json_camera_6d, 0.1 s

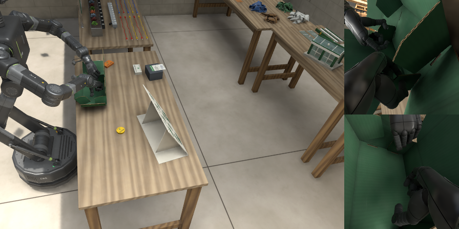R -538 -150 1919, -8 71 70, 32 -64 69, 28, tips 16 17 107, 16 76 108, 6 44 74, -10 40 66, -21 39 59. L -550 -266 2042, 48 55 69, -19 -70 69, 0, tips 18 -37 106, 19 -51 107, 7 -45 62, -10 -43 56, -22 -41 51. Base. Camera 1324, 9 -71 -70
{"right": {"position": [-0.538, -0.150, 1.919], "rotation": [-0.945, -0.276, 0.178, 0.319, -0.644, 0.695], "gripper": 0.028, "thumb": [0.016, 0.017, 0.107], "index": [0.016, 0.076, 0.108], "middle": [0.006, 0.044, 0.074], "ring": [-0.010, 0.040, 0.066], "little": [-0.021, 0.039, 0.059]}, "left": {"position": [-0.550, -0.266, 2.042], "rotation": [-0.858, 0.462, 0.225, -0.195, -0.697, 0.690], "gripper": 0.000, "thumb": [0.018, -0.037, 0.106], "index": [0.019, -0.051, 0.107], "middle": [0.007, -0.045, 0.062], "ring": [-0.010, -0.043, 0.056], "little": [-0.022, -0.041, 0.051]}, "base": [0.000, 0.000, 0.000]}

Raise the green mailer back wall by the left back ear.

{"right": {"position": [-0.535, -0.175, 1.897], "rotation": [-0.897, -0.342, 0.279, 0.441, -0.654, 0.615], "gripper": 0.021, "thumb": [0.017, 0.021, 0.106], "index": [0.017, 0.072, 0.107], "middle": [0.006, 0.044, 0.074], "ring": [-0.010, 0.040, 0.065], "little": [-0.021, 0.039, 0.059]}, "left": {"position": [-0.550, -0.264, 2.045], "rotation": [-0.860, 0.459, 0.222, -0.195, -0.699, 0.688], "gripper": 0.000, "thumb": [0.020, -0.056, 0.094], "index": [0.023, -0.035, 0.095], "middle": [0.007, -0.045, 0.062], "ring": [-0.010, -0.043, 0.055], "little": [-0.021, -0.041, 0.051]}, "base": [0.000, 0.000, 0.000]}
